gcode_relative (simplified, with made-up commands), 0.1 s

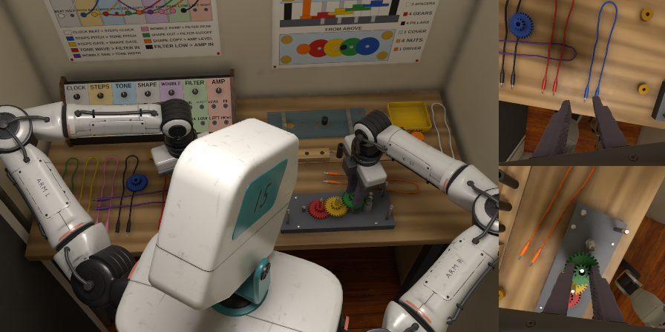R 492 -149 89, 0 0 -100, -83 -56 0, 26. L 360 220 148, 0 0 -100, 62 -78 0, 36. Base. Camera -210 -135 1178, 54 20 -82, 30 -95 -3

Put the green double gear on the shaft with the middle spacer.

T1 G91 G1 X0.2 Y0.1 Z-6.3 A0.0 B0.0 C0.0 S0.1
